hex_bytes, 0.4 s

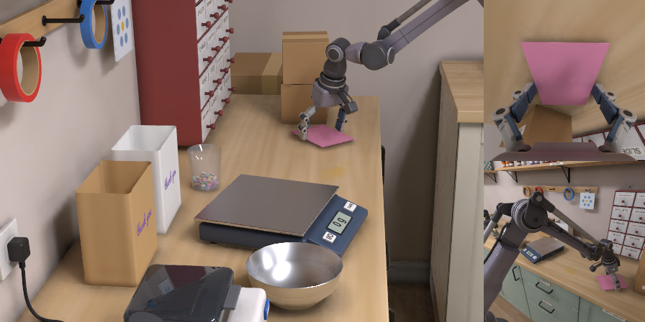R 179 662 1923, -15 95 27, -87 1 -49, 99. Camera 675, -1 36 93, 100 3 0

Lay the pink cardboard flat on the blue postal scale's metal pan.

7828046768008008001B4
